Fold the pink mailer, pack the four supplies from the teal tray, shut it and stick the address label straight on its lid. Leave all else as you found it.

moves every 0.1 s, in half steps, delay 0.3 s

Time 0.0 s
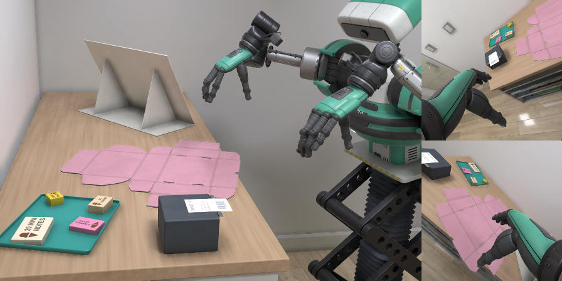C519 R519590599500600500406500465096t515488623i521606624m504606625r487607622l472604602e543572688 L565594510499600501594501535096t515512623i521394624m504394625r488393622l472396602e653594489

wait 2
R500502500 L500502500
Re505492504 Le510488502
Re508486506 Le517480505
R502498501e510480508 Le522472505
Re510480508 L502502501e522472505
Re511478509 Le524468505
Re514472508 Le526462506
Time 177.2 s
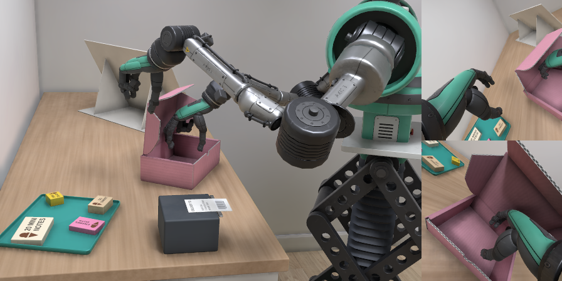C519 R490620587494600500401495511065t515507625i524587626m506587625r490541566l479539559e582600635 L463582540486597521572524435059t515490624i524416625m506416625r490460566l479460560e542571457

hold
hold
R511486500501500503500 L504508491496494498500
R522474500500502504500 L504524480493486495500
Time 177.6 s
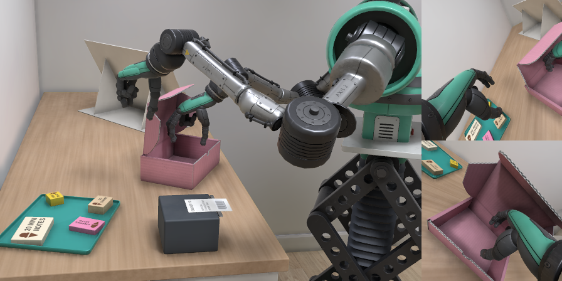C519 R491618587494600500401494512066t515506625i524587626m506587625r490541566l479539560e582600635 L463584538487598518575521437059t515490624i524416625m506416625r490460566l479460560e542571457

R548472504502502505500 L497558471487474488500
R570480514501504507500 L490590466485464483500
R578490532501504507500 L483610463482458482500
R571494553501506507500 L482606465482460482500
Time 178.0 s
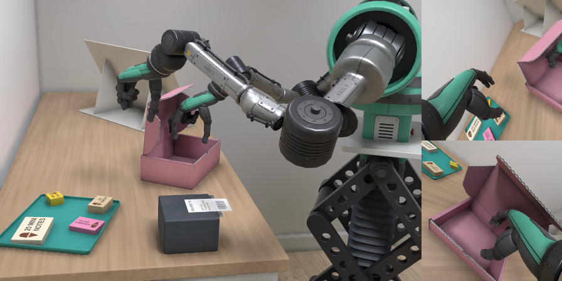C519 R493615587493600500401493512066t515506625i524587626m506587625r490541566l479539560e583600636 L463586536488598516578519440059t515490624i524416625m506416625r490460566l479460560e543570456

R560496581503506508500 L489568478487474488500
R553496602503506510500e588488581
R549496613503504510500 L500502500
R544496613503504510500
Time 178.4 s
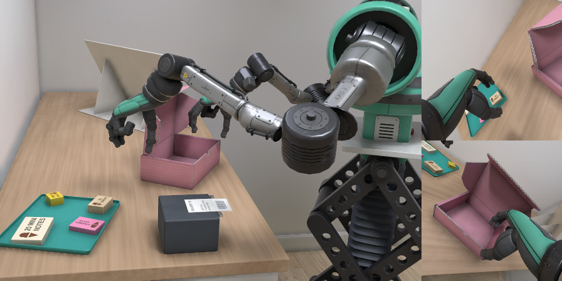C519 R507612593487599502402487515066t515506625i524587626m506587625r490541566l479539560e593603643 L461606529498600503592503461059t515490624i524416625m506416625r490460566l479460560e543574458

R525494603503504508500
R498490590503506508500
R463484584503506508500
R438482587503506508500
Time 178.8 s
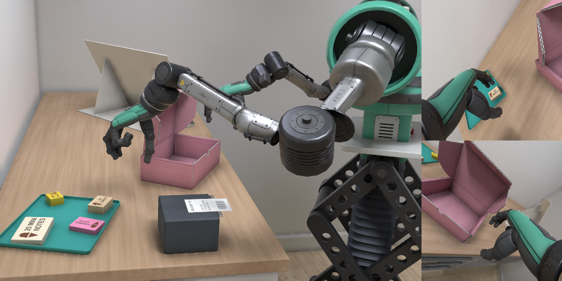C519 R516612614480598504404480518066t515506625i524587626m506587625r490541566l479539560e612599659 L460609528500600501594500465059t515490624i524416625m506416625r490460566l479460560e543575459

R425476593503506510500
R421474593502506512500
R421474593502506512500e466480514
R426476586503504510500
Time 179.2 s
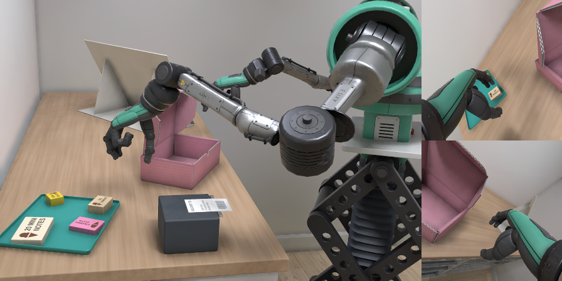C519 R513609630476597506406475521066t515506625i524587626m506587625r490541566l479539560e617594666 L460609528500600500594500465059t515490624i524416625m506416625r490460566l479460560e543575459

R452484558501504507500
R480494522
Rr500499500
hold
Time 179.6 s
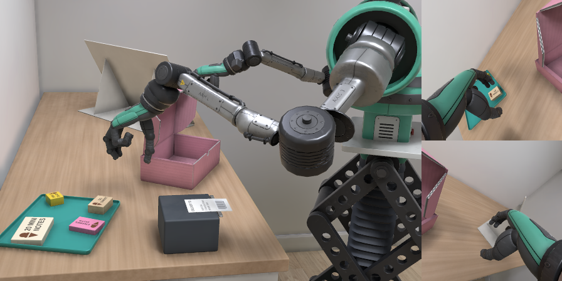C519 R495603651469595508409468525066t515506625i524587626m506587625r490541566l479539560e610590669 L460609528500600500594500465059t515490624i524416625m506416625r490460566l479460560e543576459

hold
R500500500
L500500500
L503498499
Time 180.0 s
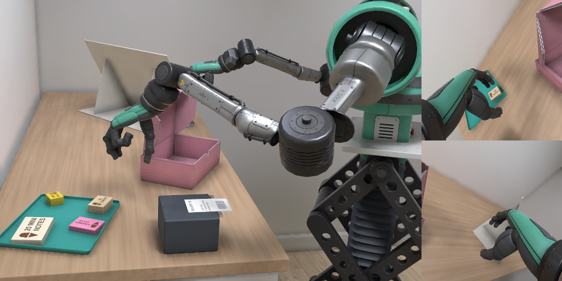C519 R493603654467594509409466526066t515506625i524587626m506587625r490540566l479539560e609590669 L460609528500600500594500465059t515490624i524416625m506416625r490460566l479460560e543575459

L505496498
hold
hold
hold
R502498501 L500498500
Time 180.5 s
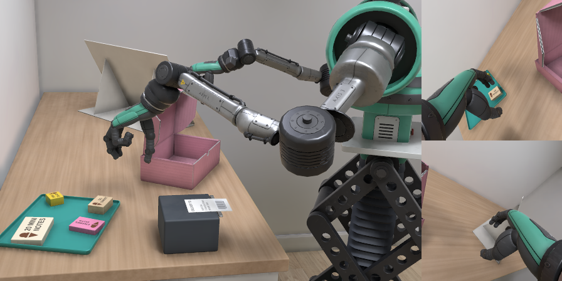C519 R493603654467594509409466526066t515506625i524587626m506587625r490540566l479539560e609590669 L461609527500600500594500465059t515490624i524416625m506416625r490460566l479460560e543575459

R502496501e499506502 Le498504499
Re494514504 Le494512498
Re489524506 Le492520499
Re487528510 Le490524498
R498498499e485528509 Le490524498
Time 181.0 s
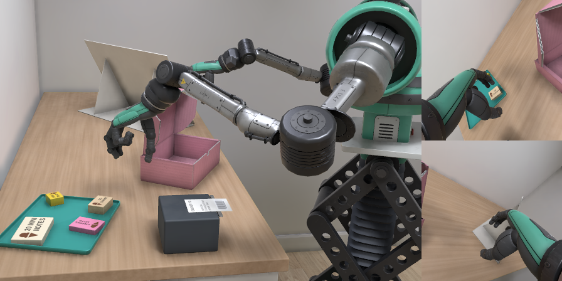C519 R493602654467594509410466526066t515506625i524587626m506587625r490540566l479539560e609590669 L461609527500600500594500465059t515490624i524416625m506416625r490460566l479460560e543575459

Re486524507 Le489524500
R500498500e489518506 L500498500e491518501
Re494510504 Le496510500
hold
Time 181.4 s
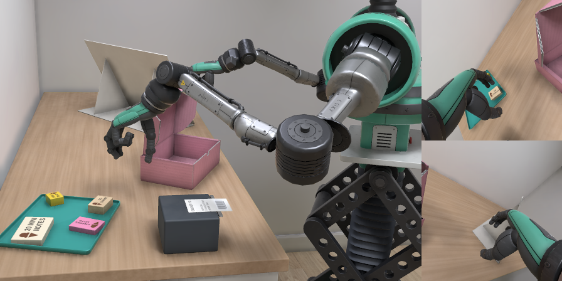C519 R493603654467594509409466526066t515506625i524587626m506587625r490540566l479539560e607595670 L461609527500600500594500465059t515490624i524416625m506416625r490460566l479460560e541580458

hold
hold
hold
hold
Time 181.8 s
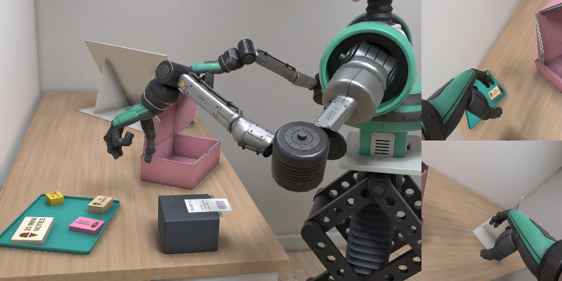C519 R493602654467594509409466525066t515506625i524587626m506587625r490540566l479539560e606598671 L461609527500600500594500465059t515490624i524416625m506416625r490460566l479460560e540582458

L466504467498492499500t500503500i500498500m500498500
L432506433498484499500i500497500m500497500
L412506414500478500500t500504500i500496500m500496500
L411508412500478500500
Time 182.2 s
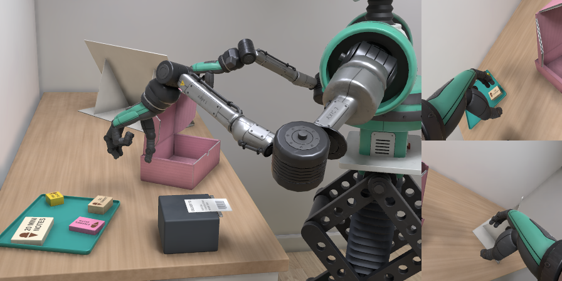C519 R493603654467594509409466525066t515506625i524587626m506587625r490540566l479539560e606597671 L461609527500600500594500465059t515490624i524416625m506416625r490460566l479460560e540582458

L411508412499478502500t500504500i500496500m500496500
L412508414499478502500i500498500m500498500
L412508414499478502500t501505500i500496500m500496500
L410508413499478502500t501503500
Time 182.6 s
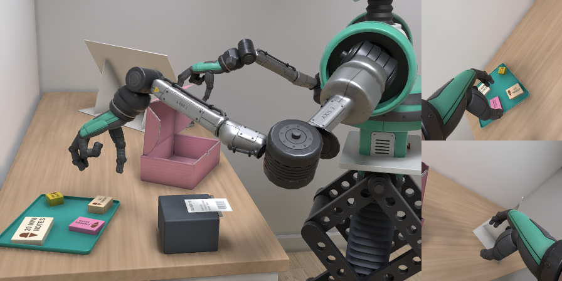C519 R493603654467594509409466525066t515506625i524587626m506587625r490540566l479539560e606598671 L443610510501600500598499479067t514494624i524412625m506412625r490460566l479460560e537582461

L408508413499478502500t500505500i500495500m500495500
L417506418499478502500t500503500
L448504448
L479500478497494503500
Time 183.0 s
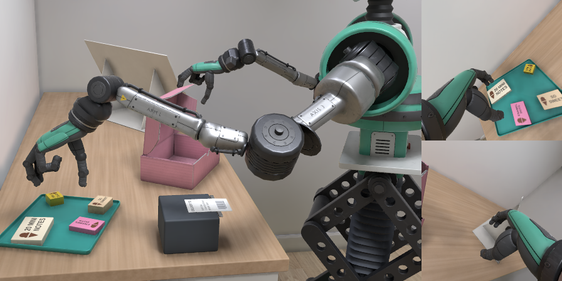C519 R493603654467594509409466525066t515506625i524587626m506587625r490540566l479539560e606598671 L425612493501600500600499494075t515499625i524408625m507408625r490460566l479460560e530582468

L497500497
hold
hold
L497534507500500500500t500501500i500499500m500499500
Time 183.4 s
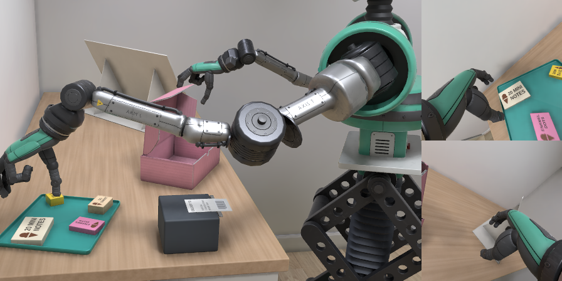C519 R493603654467594509409466525066t515506625i524587626m506587625r490540566l479539560e606598671 L416613484500600500600500502081t515501625i524405625m507405625r490460566l479460560e523578476

L496570516
L498594516
L498590510
L498574504
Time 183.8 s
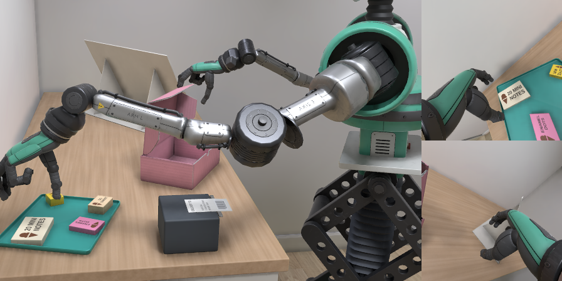C519 R493603654467594509409466525066t515506625i524587626m506587625r490540566l479539560e606597671 L416617485500600499600500502082t515502624i524405625m507405625r490460566l479460560e523579476

L501556503
L500530500
hold
hold
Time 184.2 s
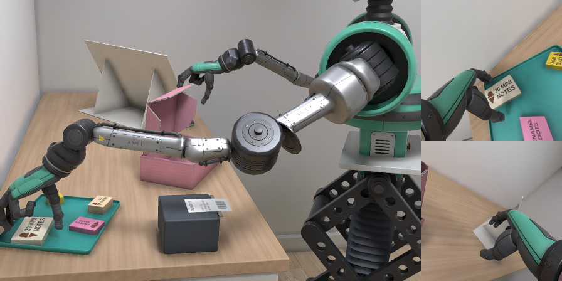C519 R493603654467594509409466525066t515506625i524587626m506587625r490540566l479539560e606598671 L415634487500600499600500502083t515502624i524404625m507404625r490460566l479460560e524584480

Lt500498500i500503500m500503500
Lt500495500i500505500m500505500
Li500505500m500505500
Lt500496500i500505500m500505500
Lt500496500i500505500m500505500
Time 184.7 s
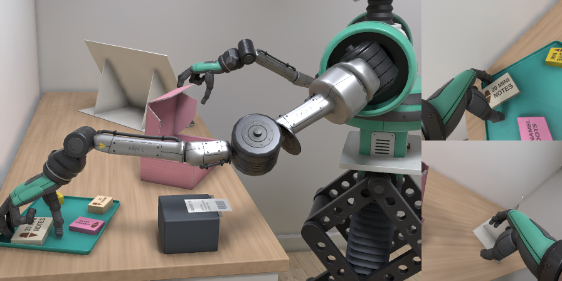C519 R493603654467594509409466525066t515506625i524587626m506587625r490540566l479539560e606598671 L415637487500600499600500502081t515501625i524406625m507406625r490460566l479460560e524585481

Lt500496500i500505500m500505500
Lt500496500i500505500m500505500
Lt500496500i500505500m500505500
Lt500496500i500505500m500505500
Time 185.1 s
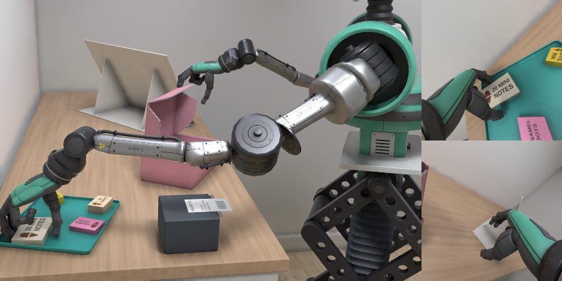C519 R493603654467594509409466525066t515506625i524587626m506587625r490540566l479539560e606598671 L415637487500600499600500502069t515496625i524412625m506412625r490460566l479460560e524585481

Lt500496500i500505500m500505500
Lt500496500i500505500m500505500
Lt500499500i500501500m500500501
Lt500494500i500502500m500501500r500500499l500500499
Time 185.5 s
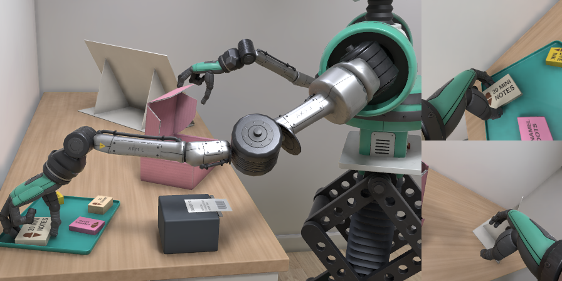C519 R493603654467594509409466525066t515506625i524587626m506587625r490540566l479539560e606598671 L415637487500600499600500502059t515492625i524418625m506418625r490460566l479460560e524585481

Lt500489499i499504499m500503499r500500497l500500497
Lt501486499i499506499m500506498
Lr500500497l501500497
Lt501486499i500508500m500508499r500500497l501499498
Lr500500497l501499498
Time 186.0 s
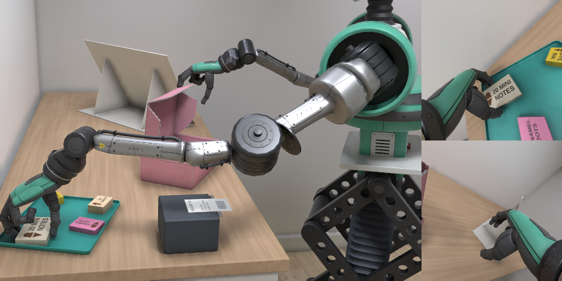C519 R493603654467594509409466525066t515506625i524587626m506587625r490540566l479539560e606598671 L415637487500600499600500502056t515490624i524419625m506419625r490460564l478460558e524585481

Lr500500497l500500498
Lr500500497l500500498
L500472500500504500500
L500422500500508500500i499507499r500499497l500499498
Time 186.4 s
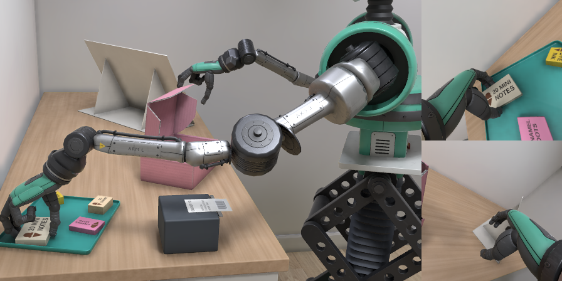C519 R493603654467594509409466525066t515506625i524587626m506587625r490540566l479539560e606598671 L415637487500600499600500502055t515490624i524420626m507420625r490460561l479460555e524585481

L503388503500510500500
L508388506500512500500
L524418516500512500500r499499499l500499499e508480471
L541448527501510498500e523492460
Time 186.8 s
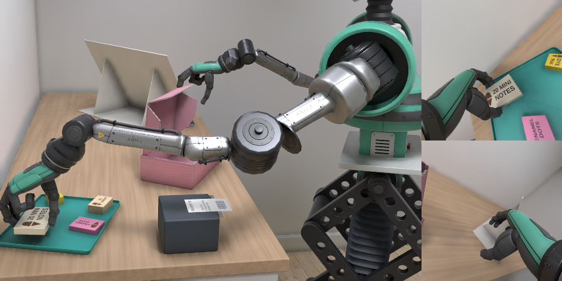C519 R493603654467594509409466525066t515506625i524587626m506587625r490540566l479539560e606598671 L415627487500600499600500499055t515490624i524420625m507420625r490459558l479459553e524584479

L566478544501510498500e541510448
L591492559501512498500r500499499l500500499
L606498567500512500500
L611500571501512498500
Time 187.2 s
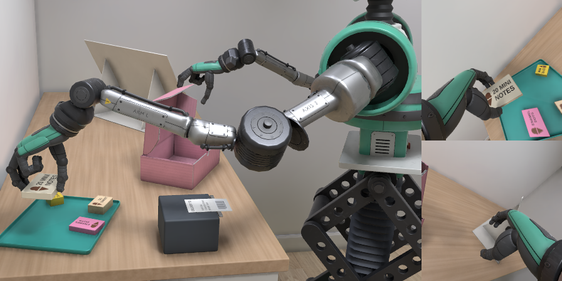C519 R493603654467594509409466525066t515506625i524587626m506587625r490540566l479539560e606597671 L421612491500600499600500491055t515490624i524420625m507420625r490458557l478458551e525580473

L612502574501512498500
L610502573501514498500
L610502573501514498500
L610502573502514496500
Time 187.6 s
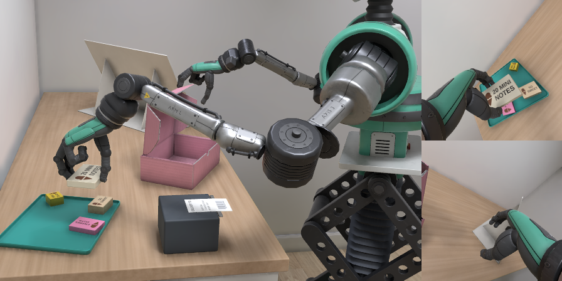C519 R493603654467594509409466525066t515506625i524587626m506587625r490540566l479539560e606598671 L442612504499600499599500483055t515490624i524420625m507420625r490458556l478458551e537581461

L610502573502512496500
L611502571501512498500
L607502576503512499500
L599502581501512498500
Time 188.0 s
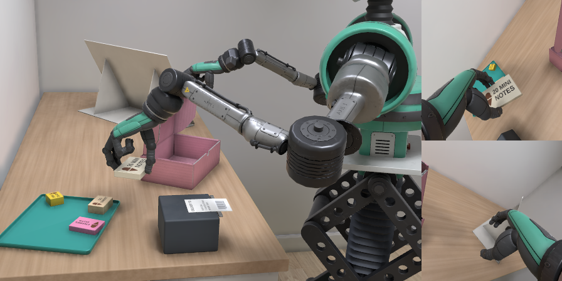C519 R493603654467594509409466525066t515506625i524587626m506587625r490540566l479539560e606598671 L464612519500600499597500474055t515490624i524420625m507420625r490458556l478458551e545578452

L581504592501508498500
L563506606
L545506616
L534506618
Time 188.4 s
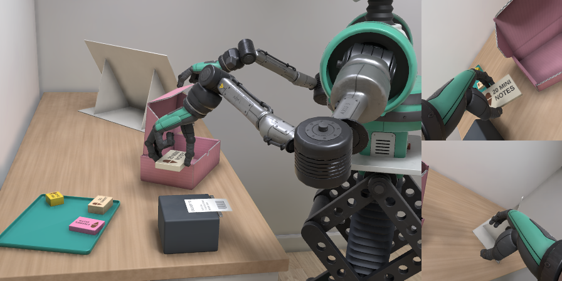C519 R493603654467594509409466525066t515506625i524587626m506587625r490540566l479539560e606598671 L485612534500600499594500466055t515490624i524420625m507420625r490458556l478458551e548577451

L512508609
L483512595
L463520575
L458536556
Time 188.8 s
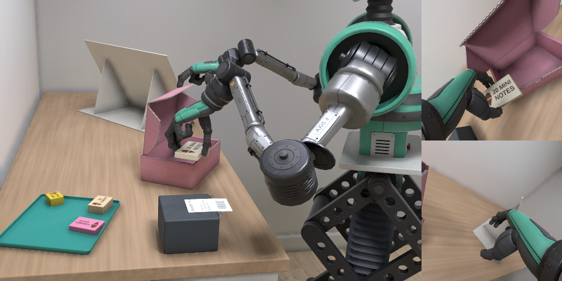C519 R493603654467594509409466525066t515506625i524587626m506587625r490540566l479539560e606598671 L494613557500600499594500466055t515490624i524420625m507420625r490458556l478458551e538594468

L466560536
L478590517
L490592504
L496566498
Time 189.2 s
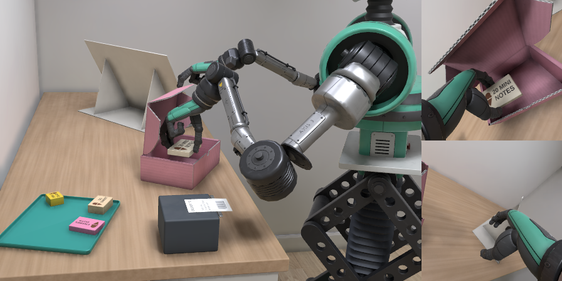C519 R493603654467594509409466525066t515506625i524587626m506587625r490540566l479539560e606598671 L488617571501600499594499466055t515490624i524420625m507420625r490458556l478458551e532600485

L500536496
L500526496
L499518497
hold
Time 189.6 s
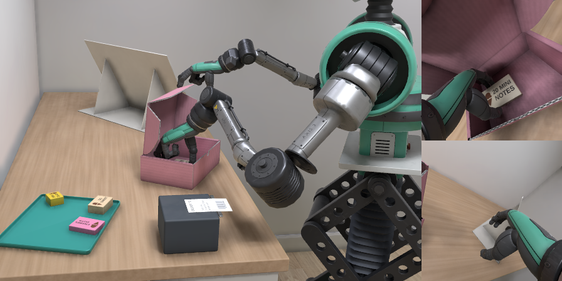C519 R493603654467594509409466525066t515506625i524587626m506587625r490540566l479539560e606598671 L485634574501600499594499466055t515490624i524420625m507420625r490458556l478458551e535604486

L501504498t501493500i500503500m500503500
Lt500499500i500499500m500500501
Lt500501500m500499500
Lt500502500i500498500m500498500
Lt500502500i500498500m500498499
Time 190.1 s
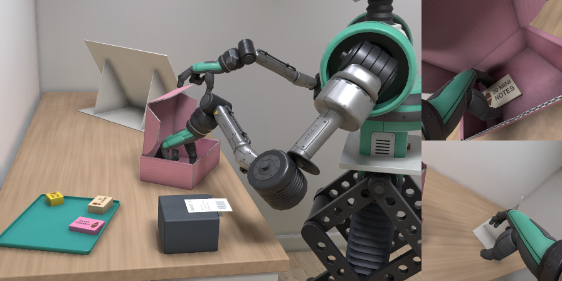C519 R493603654467594509409466525066t515506625i524587626m506587625r490540566l479539560e606598671 L485636573500600500594500466057t515491624i524419625m507419626r490458556l478458551e536605485

Lt500502500i500497500m500497500
Lt500507500i500491500m500490500r500500503l500502503
Lt500505500i500489500r500501504l500502504
Li500490500m499492500r500502507l501502508
Li500497500m499495500
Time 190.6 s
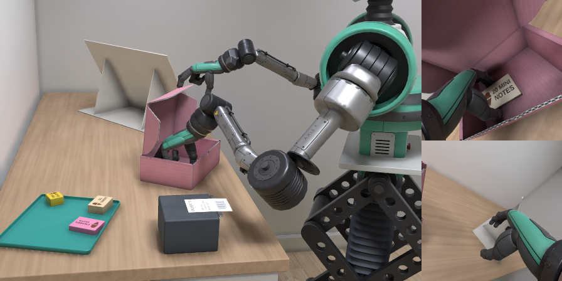C519 R493603654467594509409466525066t515506625i524587626m506587625r490540566l479539560e606598671 L485637573500600499594500466061t515493624i524417625m507416625r490458556l478458551e537605485

Li500501500r500500504l501501505
Lm500497500r500500502l501500506
Li500502500r500500502
Lm500499500l500500501
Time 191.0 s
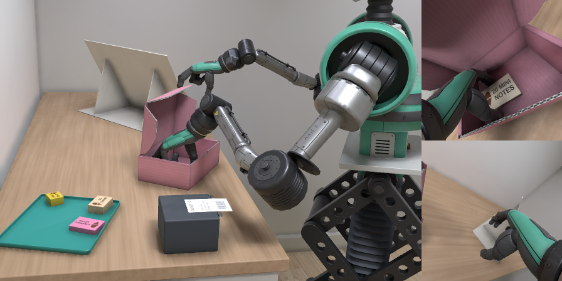C519 R493603654467594509409466525066t515506625i524587626m506587625r490540566l479539560e606598671 L485637573500600500594500466075t515498624i524406625m506408625r490460563l479461558e537605485

Lr500500501l500500499
L499492502e494492500
L501454509m500501500l500500498
L500412515m500502500
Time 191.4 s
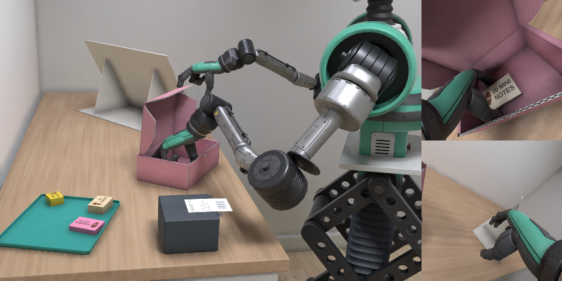C519 R493603654467594509409466525066t515506625i524587626m506587625r490540566l479539560e606598671 L485637573500600499594500466075t515498624i524409625m506406625r490460565l479461562e537605485

L503394508
L509406493
L526434469
L540462445
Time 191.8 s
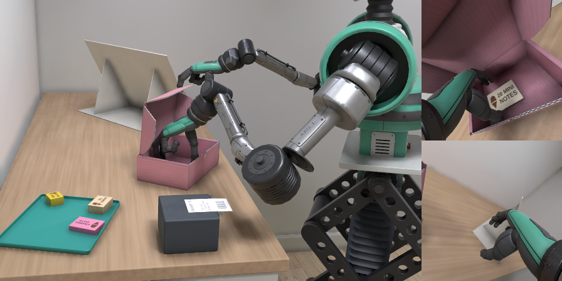C519 R493603654467594509409466525066t515506625i524587626m506587625r490540566l479539560e606597671 L485626575500600500594500466074t515498624i524409625m506408625r490460566l479461560e534603487

L537482425
R501498498 L524492410
L495494396e541452394
L469496386
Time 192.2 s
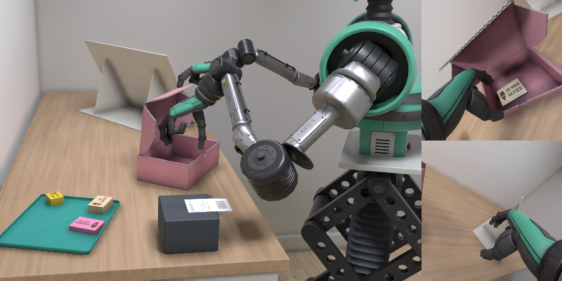C519 R493603654467594509409466525066t515506625i524587626m506587625r490540566l479539560e606597671 L491614567500600500594500466074t515498624i524409625m506408625r490460566l479461560e532599484

L450494378
L445494380500496500500t500499500
L441494400500470500500m500501500
L439498421500442500500
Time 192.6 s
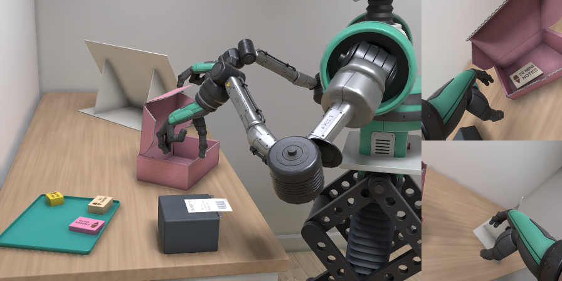C519 R493603654467594509409466525066t515506625i524587626m506587625r490540566l479539560e606598671 L488613546500600500594500466074t515498624i524409625m506408625r490460566l479461560e540591464

L434500434499426502500i500501500
L430502439497422501500i499500500
L429502441497420501500t500495500i500502500m500503500l500500499
L431502442499420502500t500499500i500501500m501500500
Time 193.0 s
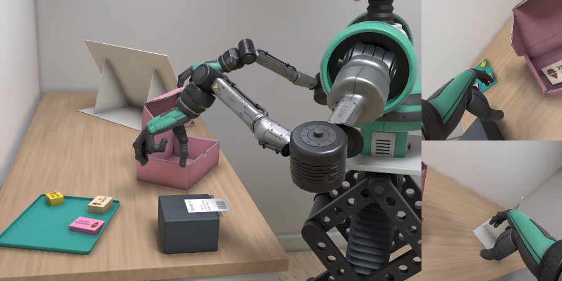C519 R493602654467594509409466525066t515506625i524587626m506587625r490540566l479539560e606598671 L477612527500600500600500490073t515497624i524409625m506409625r490460566l479461560e546580453

L431502442499420502500t500496500i500503500m500502500
L431500442497420501500t500501500i500501500l501500500
L430500443497420501500m500501500
L430500443497420501500t500501500
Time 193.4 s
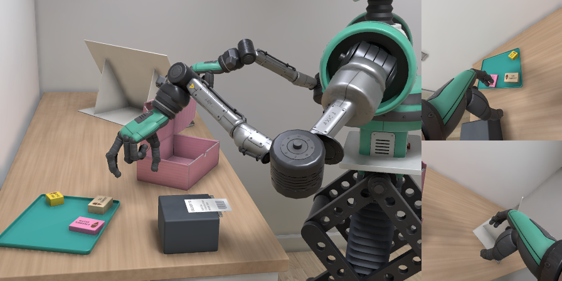C519 R493603654467594509409466525066t515506625i524587626m506587625r490540566l479539560e606598671 L462613514500600500590500543069t515495624i524410625m506410625r490460566l478461559e540587461

L430502443497420501500
L435500447497426501500
L459498468497452501500
hold
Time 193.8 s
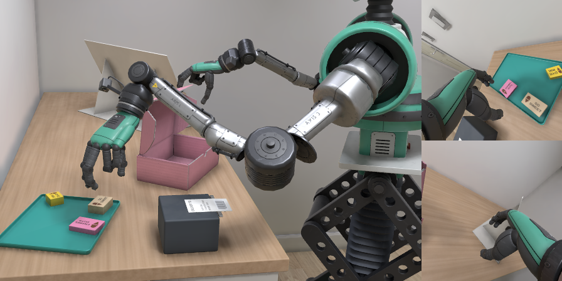C519 R493603654467594509409466525066t515506625i524587626m506587625r490540566l479539560e606598671 L448613502501600500554499584069t515495624i524411625m506411625r490460566l479461559e530590474

L499498502
hold
L499498502499500502500
L498518506t500501500e501502498
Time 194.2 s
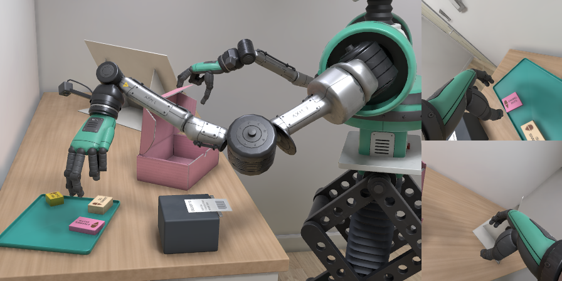C519 R493603654467594509409466525066t515506625i524587626m506587625r490540566l479539560e606598671 L441613496501600500529500596069t515495624i524411625m506411625r490460566l479461559e523587484

L495554511e505512504
L495582513
L497592514
L497582507
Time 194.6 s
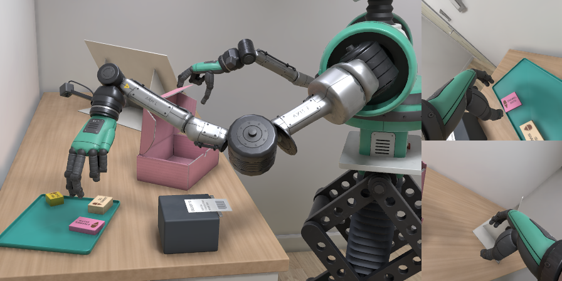C519 R493603654467594509409466525066t515506625i524587626m506587625r490540566l479539560e606598671 L440616496500600499529500596069t515495624i524411625m506411625r490460566l479461559e523587484

L498566504
L500542500
L502520501
hold
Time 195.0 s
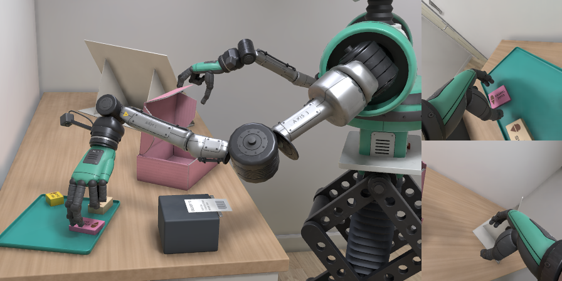C519 R493603654467594509409466525066t515506625i524587626m506587625r490540566l479539560e606598671 L440633498500600500529500596069t515496624i524411625m506411625r490460566l479461559e524592487

hold
Lt500495500i500505500m500505500
hold
L501500498i500505500m500505500
Lt500496500i500505500m500505500
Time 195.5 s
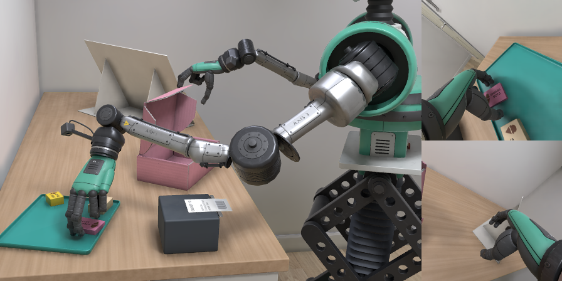C519 R493603654467594509409466525066t515506625i524587626m506587625r490540566l479539560e606598671 L440637499500600500529500596069t515496624i524411625m506411625r490460566l479461559e525593488

Lt500496500i500505500m500505500
Lt500496500i500505500m500505500
Lt500496500i500505500m500505500
Lt500496500i500505500m500505500
